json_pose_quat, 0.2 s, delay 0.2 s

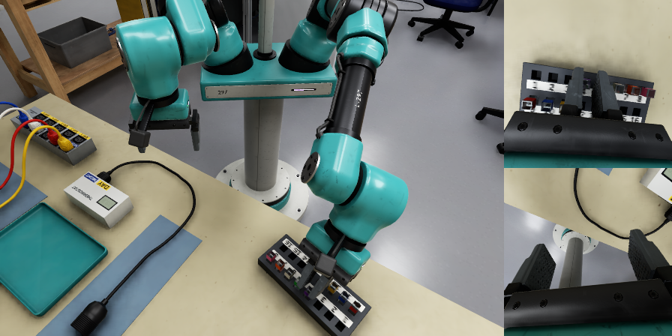R 636 -256 993, 0 0 -100, 0 -100 0, 94. L 889 -6 876, 37 -45 -81, -77 -64 0, 15. Camera 1111 -129 1412, -68 5 -73, 7 100 1
{"right": {"position": [0.636, -0.256, 0.993], "rotation": [0.000, 1.000, 0.000, 0.000], "gripper": 0.094}, "left": {"position": [0.889, -0.006, 0.876], "rotation": [0.129, 0.863, -0.403, 0.275], "gripper": 0.015}}

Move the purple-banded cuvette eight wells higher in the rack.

{"left": {"position": [0.889, -0.004, 0.874], "rotation": [0.130, 0.863, -0.403, 0.276]}}
